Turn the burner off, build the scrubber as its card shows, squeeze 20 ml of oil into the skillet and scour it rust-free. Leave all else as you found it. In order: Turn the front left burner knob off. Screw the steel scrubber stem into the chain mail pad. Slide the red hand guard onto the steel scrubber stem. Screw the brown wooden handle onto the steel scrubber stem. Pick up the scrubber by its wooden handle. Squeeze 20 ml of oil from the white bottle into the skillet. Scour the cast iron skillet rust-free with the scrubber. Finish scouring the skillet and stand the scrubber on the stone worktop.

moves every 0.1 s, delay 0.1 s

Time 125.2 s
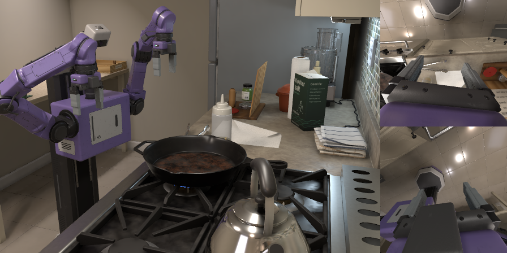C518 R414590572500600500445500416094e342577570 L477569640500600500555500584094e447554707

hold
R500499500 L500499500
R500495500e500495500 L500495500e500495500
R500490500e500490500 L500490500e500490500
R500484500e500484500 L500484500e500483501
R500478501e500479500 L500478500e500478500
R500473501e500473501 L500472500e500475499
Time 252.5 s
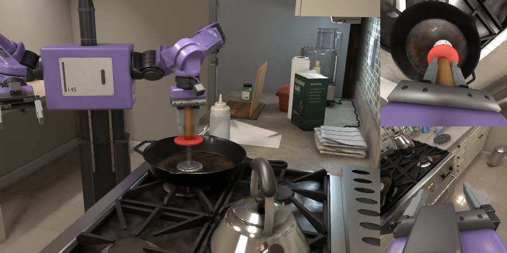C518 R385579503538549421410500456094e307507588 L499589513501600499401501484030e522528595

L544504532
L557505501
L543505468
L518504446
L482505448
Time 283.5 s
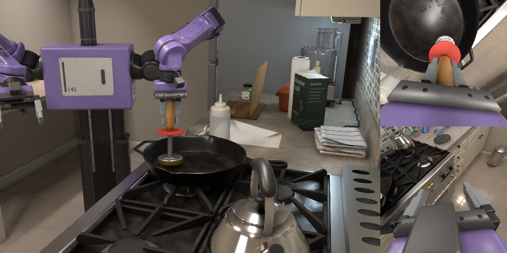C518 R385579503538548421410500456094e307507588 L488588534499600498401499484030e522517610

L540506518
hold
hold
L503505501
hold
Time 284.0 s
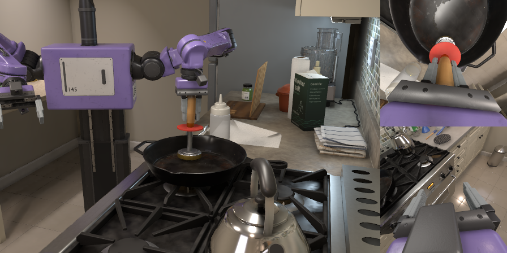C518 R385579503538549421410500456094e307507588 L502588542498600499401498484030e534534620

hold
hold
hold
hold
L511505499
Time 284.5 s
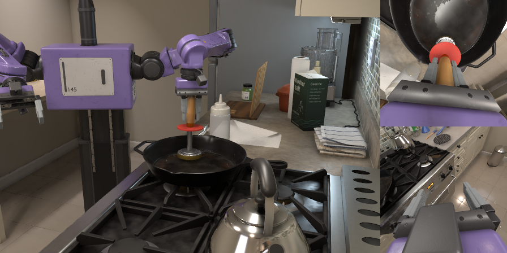C518 R385579503538549421410500456094e307507588 L502588542499600499401498484030e534535621

L533504495
L554504487
L564504475
L561504461
L549504447
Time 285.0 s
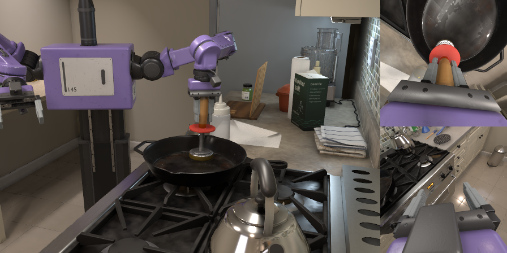C518 R385579503538548421410500456094e307507588 L515589539499600500401499485030e534537620

L534504436
L516504428
L498504426
L478505429
L461505437
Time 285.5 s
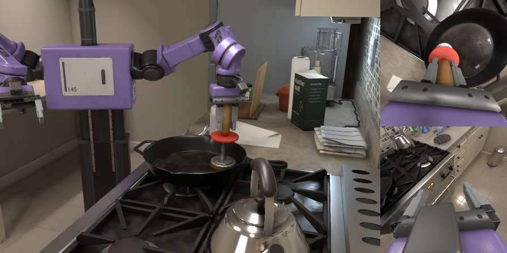C518 R385579503538548421410500456094e307507588 L528588515500600501401500484030e523528597

L445506448
L435505463
L428504481
L427504500
L429504520
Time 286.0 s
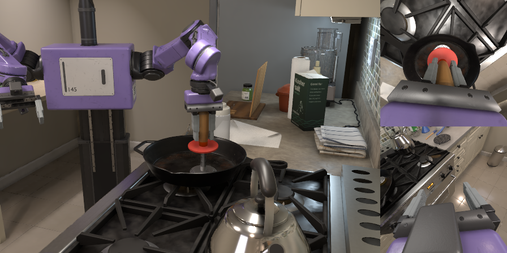C518 R385579503538549421410500456094e307507588 L508588496502600499401502484030e507526579

L437503537
L449503552
L464503563
L481503570
L499504573
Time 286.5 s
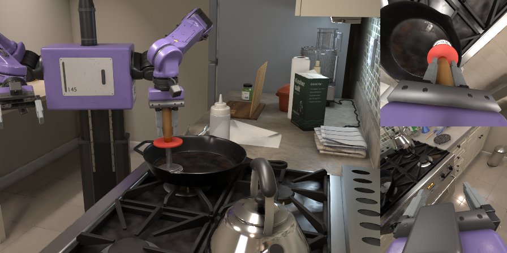C518 R385579503538549421410500456094e307507588 L484589509501600498401501484030e509516589

L519504571
L535505565
L550505553
L560505539
L568505520
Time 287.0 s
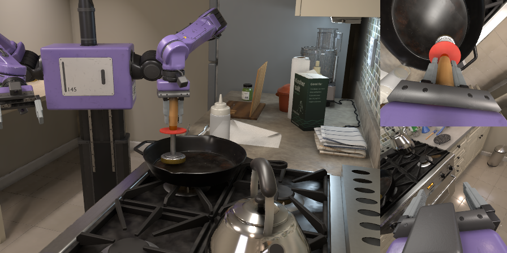C518 R385579503538548421410500456094e307507588 L491588536499600498401499484030e524518613

L572505502
L572504483
L565503468
L554503453
L541503440
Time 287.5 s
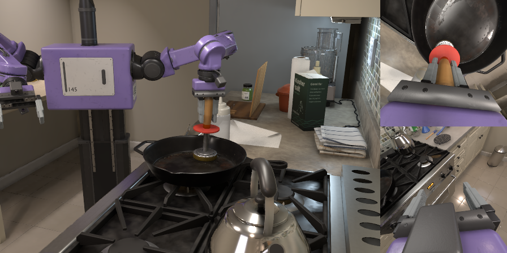C518 R385579503538548421410500456094e307507588 L518589537499600500401499484030e534536619

L524503431
L505504426
L485505427
L467505433
L451505443
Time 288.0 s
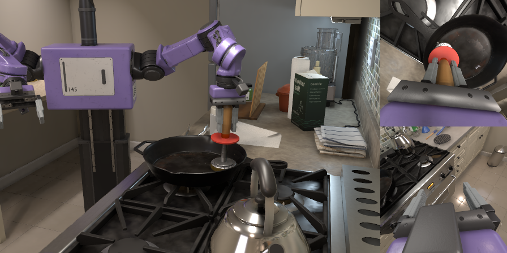C518 R385579503538548421410500456094e307507588 L527588511500600501401500484030e521527594

L439505457
L431504474
L427504493
L427504512
L433503530
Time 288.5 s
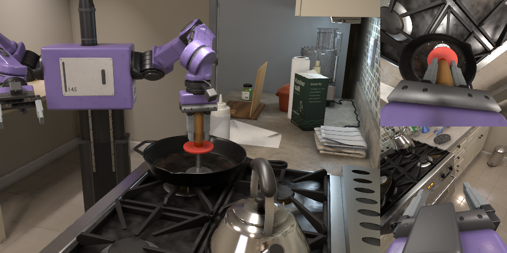C518 R385579503538549421410500456094e307507588 L504588495501600499401501484031e506525579

L444503546
L457503559
L474503568
L492504573
L511504572
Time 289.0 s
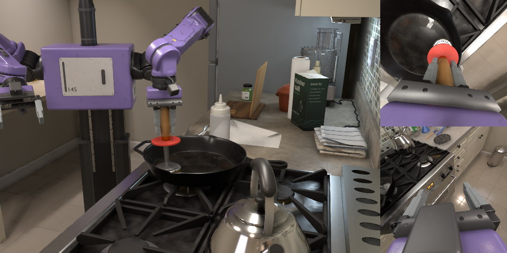C518 R385579503538549421410500456094e307507588 L483589513501600498401500484030e510515591

L528505568
L545505558
L557505545
L566505528
L571505509
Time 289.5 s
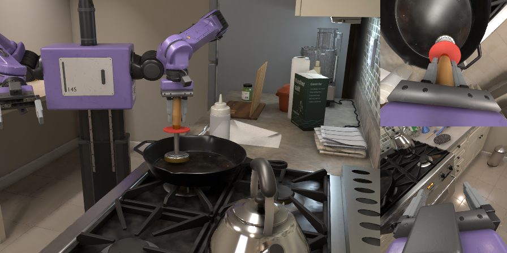C518 R385579503538548421410500456094e307507588 L494588538499600498401499484030e526521616

L572504490
L569504474
L559503459
L547503445
L531503434
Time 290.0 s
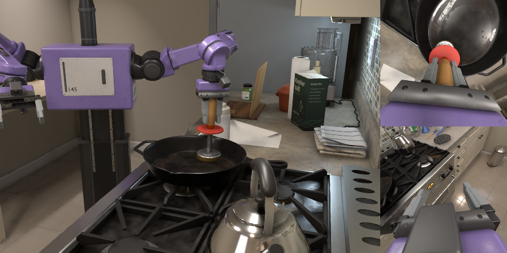C518 R385579503538548421410500456094e307507588 L521589535499600500401499484030e533535617

L513504427
L493504426
L474505430
L457505439
L443505451
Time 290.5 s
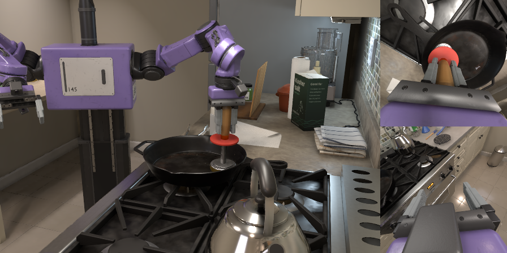C518 R385579503538548421410500456094e307507588 L526588508500600501401501484030e518527591

L433504467
L428504485
L427504504
L431504523
L439503540
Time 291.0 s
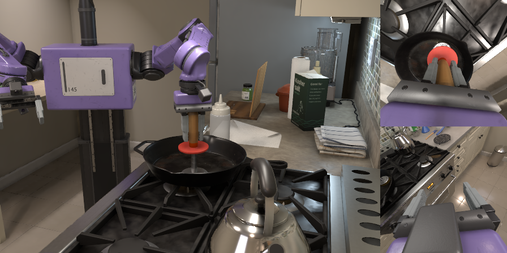C518 R385579503538549421410500456094e307507588 L500588496501600499401501484031e506524579

L452503554
L467503565
L484504571
L503504573
L522505570
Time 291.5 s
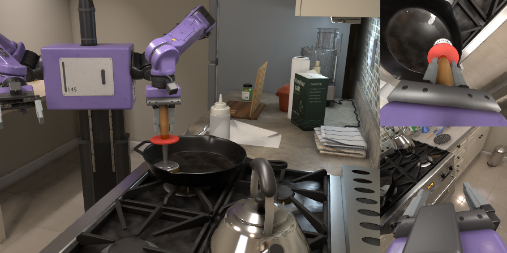C518 R385579503538549421410500456094e307507588 L482588516500600498401500485030e512515594

L539506563
L553506551
L563505535
L569505517
L573505498
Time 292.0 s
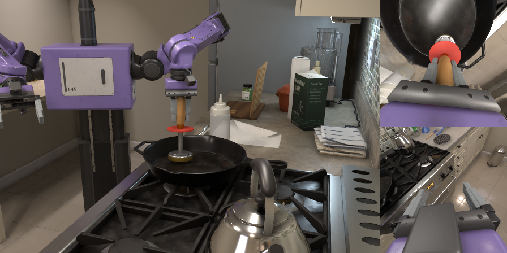C518 R385579503538548421410500456094e307507588 L497588540499600499401498484030e529524618

L572504480
L563503464
L552503450
L537503438
L523503438
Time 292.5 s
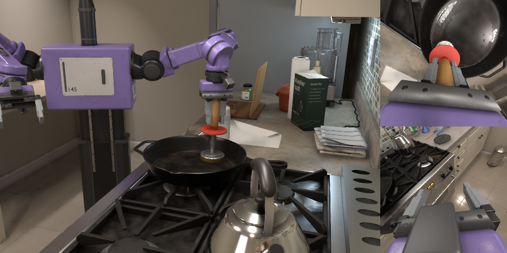C518 R385579503538548421410500456094e307507588 L523589532499600500401499484030e532533615

L511504455
L504504475
hold
hold
hold
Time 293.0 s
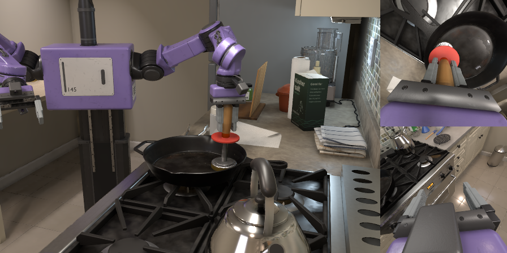C518 R385579503538548421410500456094e307507588 L528589516500600500401500484030e525528600

hold
hold
hold
hold
hold
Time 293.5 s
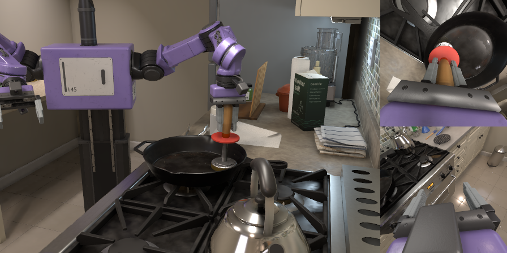C518 R385579503538548421410500456094e307507588 L528589516500600500401500484030e524528599

hold
hold
hold
hold
hold
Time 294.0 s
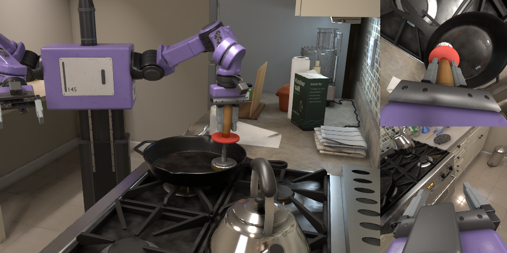C518 R385579503538548421410500456094e307507588 L528589516500600500401500484030e524528599

hold
L499504491
L493504470
L482504450
L466504440
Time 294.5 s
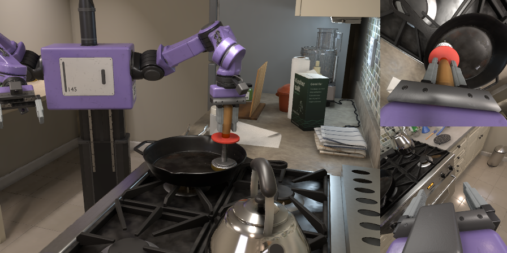C518 R385579503538548421410500456094e307507588 L528589514500600500401500484030e523528597

L451505444
L438505458
L431505476
L428504496
L429504514
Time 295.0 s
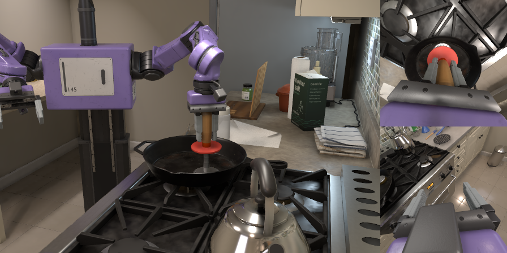C518 R385579503538548421410500456094e307507588 L510588495502600500401501484030e507527579

L434504532
L444504546
L457504559
L472504567
L489504572
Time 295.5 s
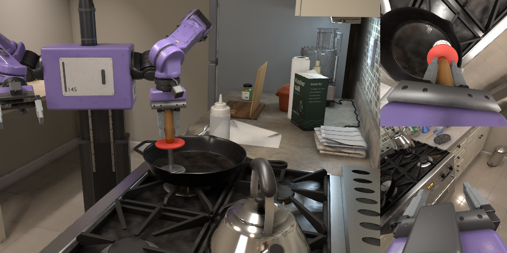C518 R385579503538549421410500456094e307507588 L485589507501600498401501484031e507517587

L506504573
L523505571
L537505564
L550506552
L560505535
